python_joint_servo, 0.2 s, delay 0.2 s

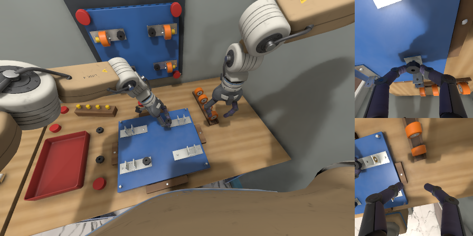R joints 124 32 -126 120 -62 15 -80, 349 -252 148, 0 0 -100, -28 -96 0, 45, tips 0 -31 146, 0 30 146. L joints 91 -11 -120 51 -42 33 -25, 432 -62 54, -12 -42 -90, 98 -21 -4, 22, tips 0 18 144, 0 -20 146. Torso joints 515. Base. Camera 92 -20 554, 56 -14 -81, -25 -97 0
right.servo_j([2.165, 0.556, -2.201, 2.092, -1.075, 0.267, -1.404])
right.gripper.move(0.045)
right.move_thumb(0.000, -0.031, 0.146)
right.move_index(0.000, 0.030, 0.146)
left.servo_j([1.594, -0.189, -2.091, 0.897, -0.734, 0.583, -0.433])
left.gripper.move(0.022)
left.move_thumb(0.000, 0.018, 0.144)
left.move_index(0.000, -0.020, 0.146)
torso.move(0.515)
base.move(0.000, 0.000, 0.000)

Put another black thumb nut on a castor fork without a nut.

right.servo_j([2.165, 0.556, -2.200, 2.092, -1.075, 0.267, -1.403])
right.gripper.move(0.046)
right.move_index(0.000, 0.031, 0.146)
left.servo_j([1.582, -0.199, -2.104, 0.876, -0.727, 0.591, -0.446])
left.gripper.move(0.007)
left.move_thumb(0.000, -0.020, 0.119)
left.move_index(0.000, 0.035, 0.098)
